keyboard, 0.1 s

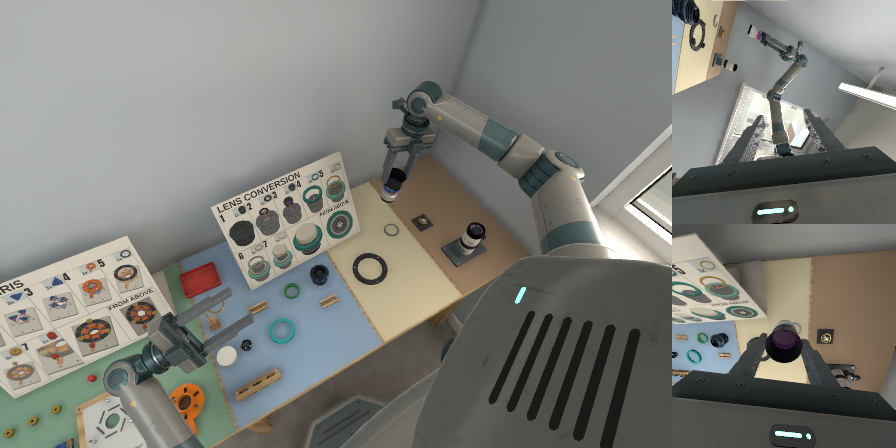R 199 760 708, -12 99 -7, 94 14 33, 62. L -194 705 270, 84 -26 47, -46 -81 38, 72. Base. Camera 1004, 2 82 57, 100 -3 0

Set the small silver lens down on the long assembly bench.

R> d13 f12 w19 e3 l1 x11
